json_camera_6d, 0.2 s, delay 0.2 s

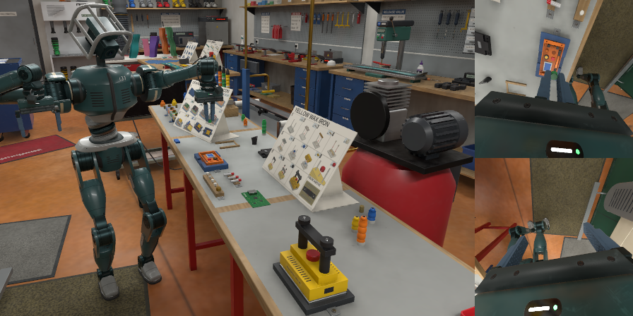R -721 -101 1377, 1 93 36, -83 21 -52, 110. L -117 -169 1574, 1 93 37, -94 14 -32, 13. Base. Camera 622, -1 -93 -36
{"right": {"position": [-0.721, -0.101, 1.377], "rotation": [0.564, 0.289, -0.774, -0.826, 0.211, -0.523], "gripper": 0.110}, "left": {"position": [-0.117, -0.169, 1.574], "rotation": [0.343, 0.346, -0.873, -0.939, 0.136, -0.315], "gripper": 0.013}, "base": [0.000, 0.000, 0.000]}

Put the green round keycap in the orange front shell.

{"right": {"position": [-0.721, -0.101, 1.378], "rotation": [0.564, 0.289, -0.774, -0.826, 0.211, -0.523], "gripper": 0.110}, "left": {"position": [-0.117, -0.084, 1.607], "rotation": [0.343, 0.344, -0.874, -0.939, 0.135, -0.315], "gripper": 0.000}, "base": [0.000, 0.000, 0.000]}
